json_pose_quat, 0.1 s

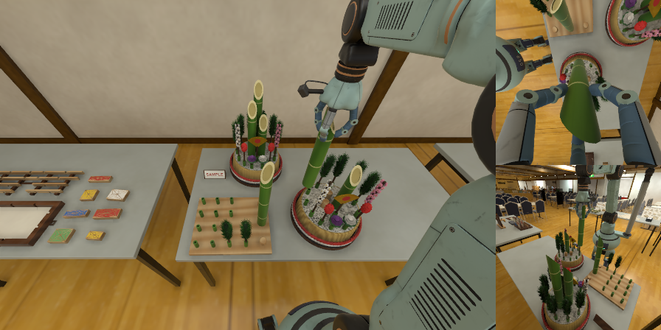R 429 -87 499, -1 0 -100, 71 -70 0, 36, tips 0 -26 146, 23 14 146, -22 12 145. Base. Camera 49 197 817, 67 -11 -73, -16 -99 0
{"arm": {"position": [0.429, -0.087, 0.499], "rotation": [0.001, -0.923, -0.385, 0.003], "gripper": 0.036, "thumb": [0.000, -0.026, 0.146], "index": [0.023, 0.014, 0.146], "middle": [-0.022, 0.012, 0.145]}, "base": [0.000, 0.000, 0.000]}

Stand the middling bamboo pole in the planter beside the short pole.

{"arm": {"position": [0.432, -0.118, 0.493], "rotation": [0.002, -0.969, -0.249, 0.003], "gripper": 0.021, "thumb": [0.000, -0.012, 0.140], "index": [0.004, 0.002, 0.136], "middle": [-0.006, 0.004, 0.137]}}
